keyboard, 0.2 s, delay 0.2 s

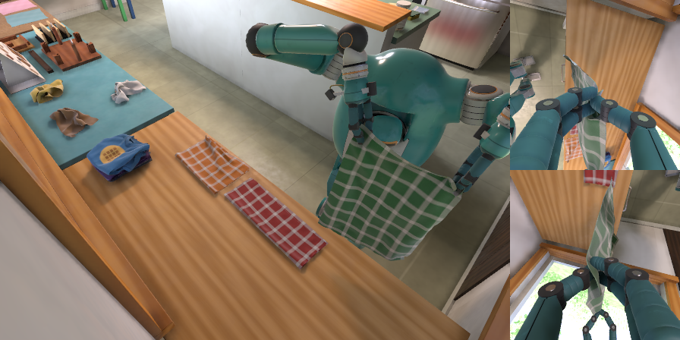R 269 522 580, 18 83 -52, 62 31 72, 0, tips 0 -4 146, 12 2 146, -12 6 148. L 451 520 423, -29 93 -21, -61 -35 -71, 0, tips 0 2 141, 12 -5 145, -12 -5 145. Base. Camera 1761, 0 74 67, 100 0 0

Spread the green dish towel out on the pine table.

R> d24 f9 i1 e2 L> d20 f9 s9 i1 e1
